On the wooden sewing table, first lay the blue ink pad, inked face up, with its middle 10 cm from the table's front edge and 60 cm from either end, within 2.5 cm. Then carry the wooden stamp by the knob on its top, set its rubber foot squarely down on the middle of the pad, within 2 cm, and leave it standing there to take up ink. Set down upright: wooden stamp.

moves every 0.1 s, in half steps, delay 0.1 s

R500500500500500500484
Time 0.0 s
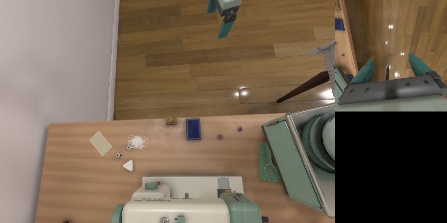C575 R528621351496600500472499596094e564509298

R499504494498498500500
R497508486497494503500
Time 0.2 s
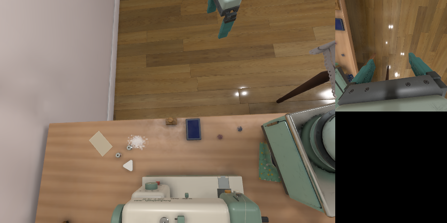C575 R528621350496600499472499596094e564509298

R491516471493486506500
R485524454488478509500
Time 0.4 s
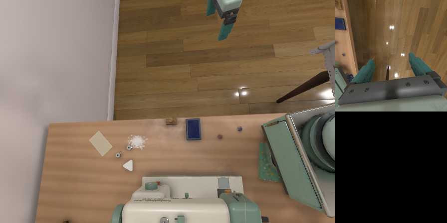C575 R527622348494600497467501594086e565510299

R482532443484472510500
R480536435481468513500
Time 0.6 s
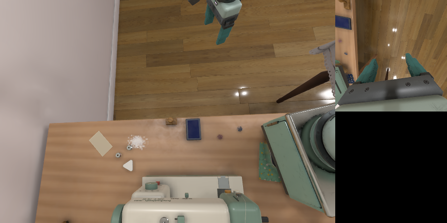C575 R525626342491599491458505591078e566510301

R481536433481468513500
R481536433481468513500
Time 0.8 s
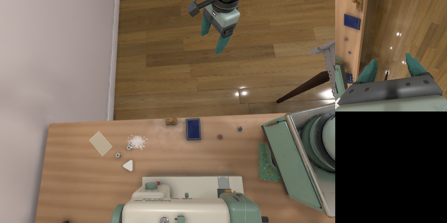C575 R523630334488598482447509584078e567512304

R481536433481468515500
R481536433481468515500
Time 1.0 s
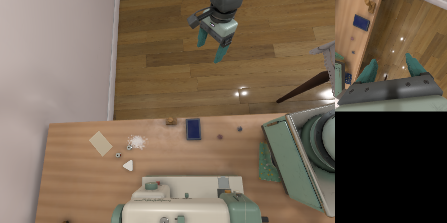C575 R521633327486596474437511577078e567514307

R482534434482468513500e503530538
R481534433482468513500
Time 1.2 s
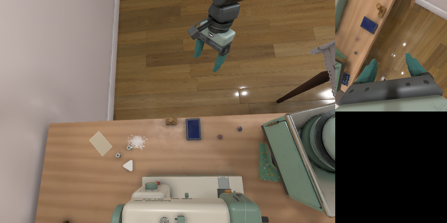C575 R519637320485593466427513568078e567517311

R482534434481468513500
R484534434481468513500
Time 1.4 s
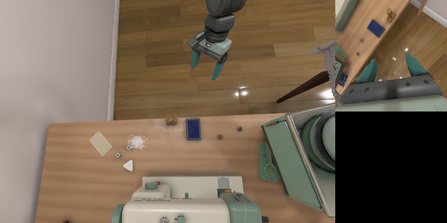C575 R517641313485590458419513558078e567521315

R483536432481468513500
R484534434482470513500
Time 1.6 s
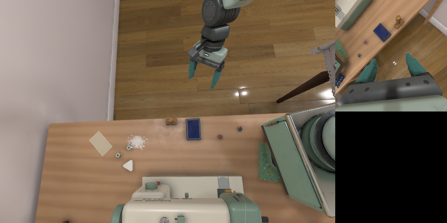C575 R515645306486586450412513547078e565526318

R484534434482468513500
R484534434481468513500
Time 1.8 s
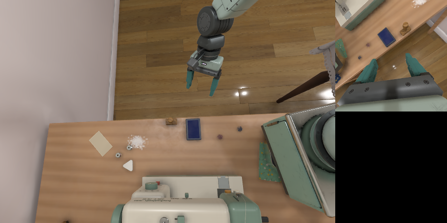C575 R513648299489582444407511535078e563531322

R484534434481468513500
R486534435482468513500
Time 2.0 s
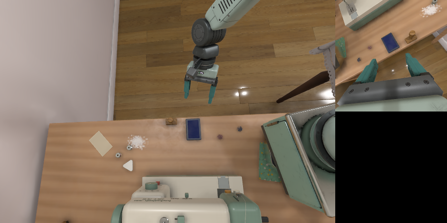C575 R512652292492577437403509523078e560538325

R487534437482470513500e475566523
R488530441482472513500
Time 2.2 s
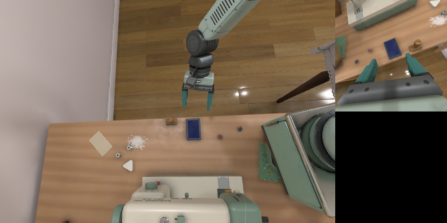C575 R511655286495574432401506514078e558541325

R488524453486476512500
R494516467491484506500
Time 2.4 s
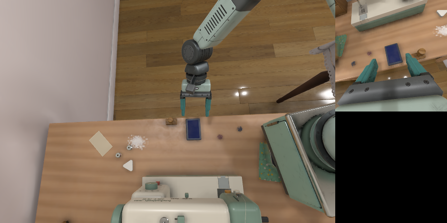C575 R509658279500568427400501501078e554551328

R498508484497492503500
R499504494
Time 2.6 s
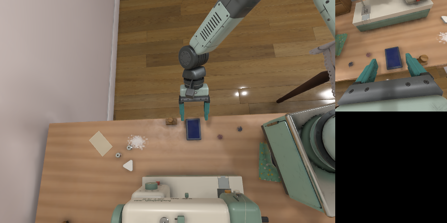C575 R509659277502567426400500498078e553552328

hold
hold
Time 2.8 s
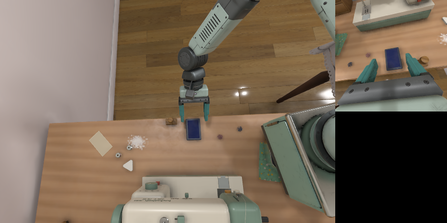C575 R508660277502567426400500498078e553553328

R500502498
R500514490
R499528480
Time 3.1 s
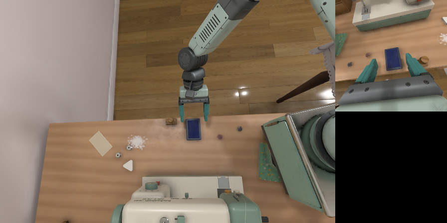C575 R508661276502567426400500498078e552554328

R499540471
R500546467
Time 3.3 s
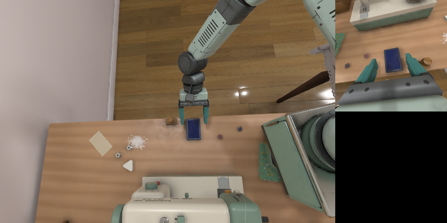C575 R508665273502567426400500498078e550557328

R502542473
R501534479
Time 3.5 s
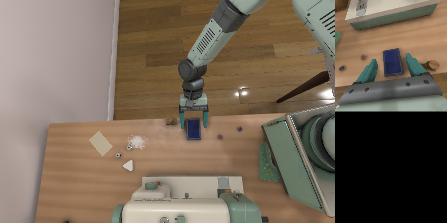C575 R508669270502567426400500498078e548561328

R499526486500500500500
R499522488
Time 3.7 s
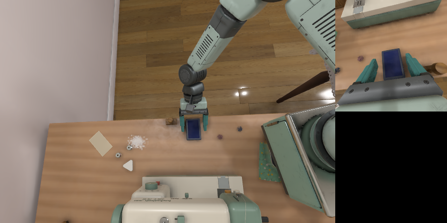C575 R508672269502567426400500498078e547563328

R501514494
hold
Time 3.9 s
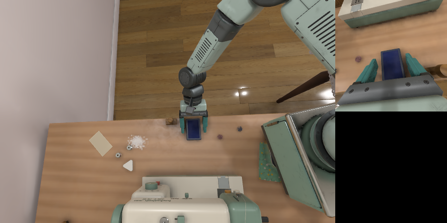C575 R508674268502567426400500498078e546565328

hold
R500500500500500500460
R500500500500500500460
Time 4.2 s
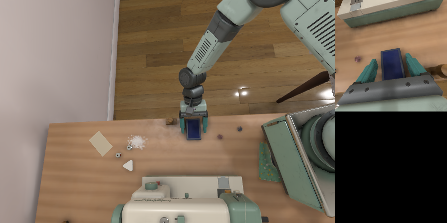C575 R508674268502567426400500498078e546565328

R500500500500500500460
R500500500500500500460
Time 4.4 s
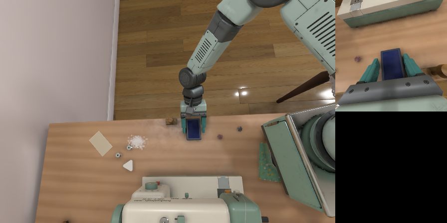C575 R508674268502567426400500498059e546565328

R500500500500500500490
R500500500500500500490
R500490500500500500490
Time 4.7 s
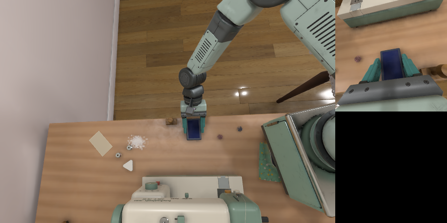C575 R508674268502567426400500498059e546565328

R500474500
R500462500
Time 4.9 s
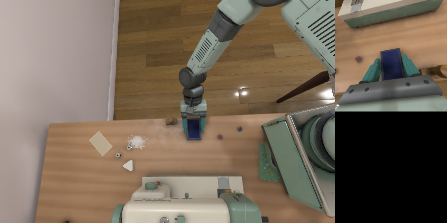C575 R508672268502567426400500498059e547563327

R500458500
R500466500e513476501
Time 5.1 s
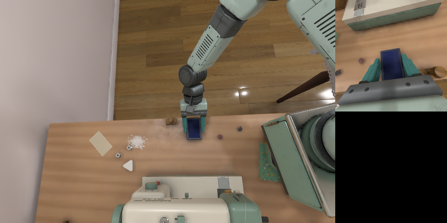C575 R508667268502567426400500498059e548559327

hold
hold
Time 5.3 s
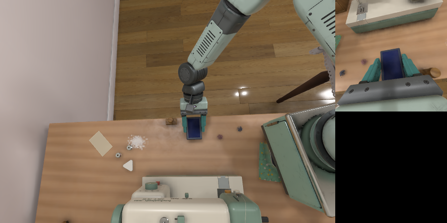C575 R508665268502567426400500498059e549558327

hold
R495500497500506500500
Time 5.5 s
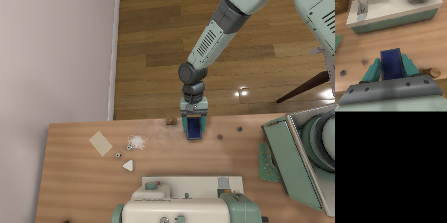C575 R508665268502567426400500498059e549558327

R490500494500512500500
R485500491500522500500
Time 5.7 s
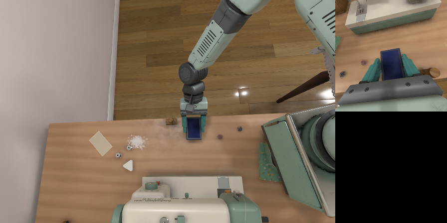C575 R507666267499567426400500502059e549558328

R481500488500530500500
R476500485500536500500
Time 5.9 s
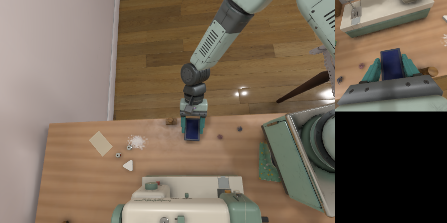C575 R505666266491567426401500513059e551558329

R474500486500538500500
R474500488500536502500
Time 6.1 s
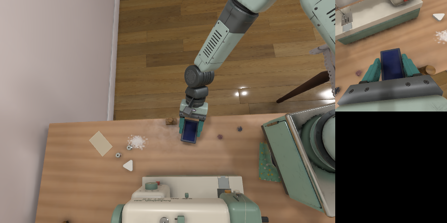C575 R503666264481567428404500526059e554560331

R474500486500538502500
R474500488500538500500
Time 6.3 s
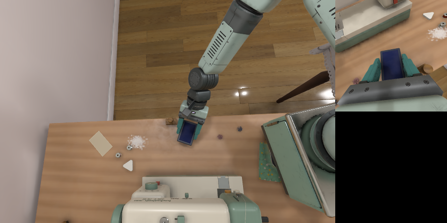C575 R500666263471567432408500539059e557562333

R476500487498538500500
R476500487498538500500
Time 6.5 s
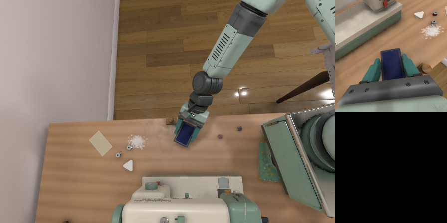C575 R497666261461567436415500552059e561567336

R476502487500536500500
R477502489500538500500
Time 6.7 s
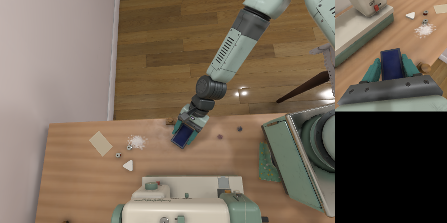C575 R495666260455567441420500560059e563570337

R477500489500538500500
R477502489500536500500
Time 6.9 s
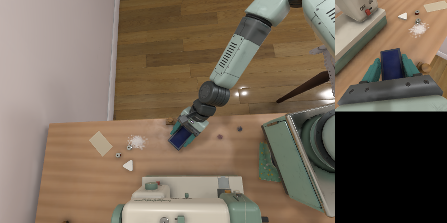C575 R493666259448567447430501571059e566577340

R477506489500538500500
R480512493500534502500
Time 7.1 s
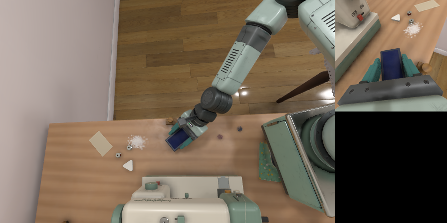C575 R490667258441567455440501580059e569586341

R484518496500528502500
R491528496500516500500
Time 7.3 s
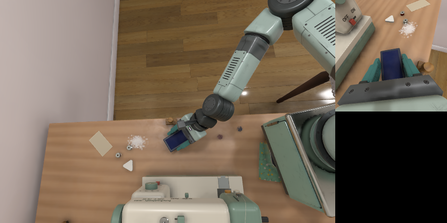C575 R488669257435567464452500588059e571600340

R495532497
R500528500
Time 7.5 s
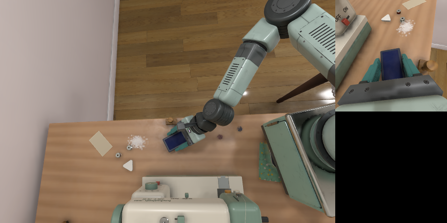C575 R487672257434567465454501589059e571604339

R502518500500500500515
R500508500
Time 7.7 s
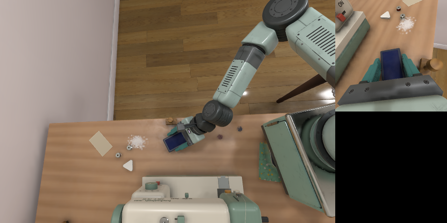C575 R487674257434567466454500589059e572606338

hold
hold
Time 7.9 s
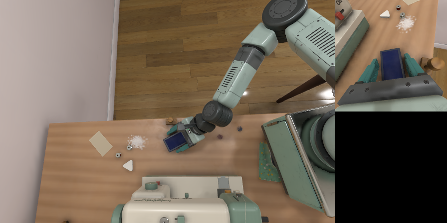C575 R487675257434567466454500589074e572606338

hold
hold
R502486501
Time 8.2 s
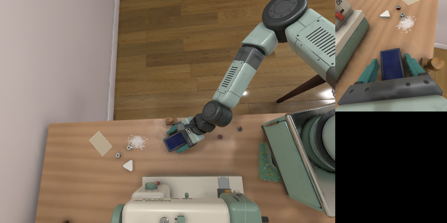C575 R487674257434567466454501589074e572606338

R505466503
R507440504
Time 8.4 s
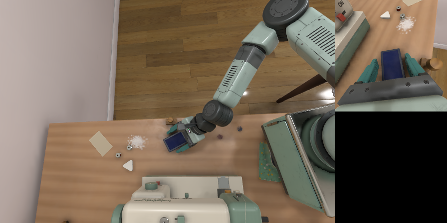C575 R488671257434567465454501589074e572604339

R510420508502502500500
R513420526500510500500
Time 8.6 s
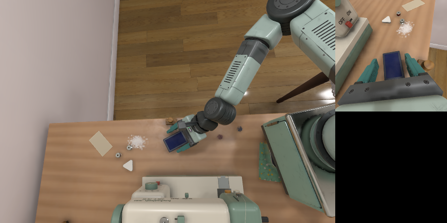C575 R489663258434567466455500589074e572596341

R511438545500520502491
R509466560500530502500
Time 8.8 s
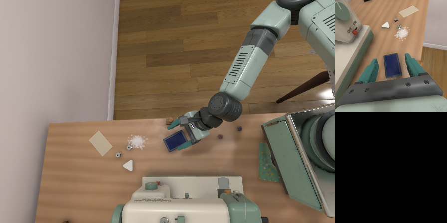C575 R490656263431567471461500592074e576591342

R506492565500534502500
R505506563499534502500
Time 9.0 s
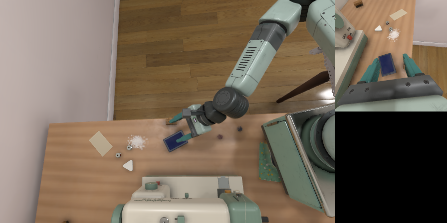C575 R491654268429566477469500595065e579591343

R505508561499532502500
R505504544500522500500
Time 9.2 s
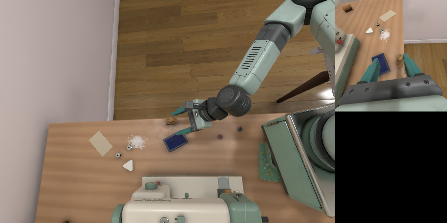C575 R491655276425566488484500599065e586597344

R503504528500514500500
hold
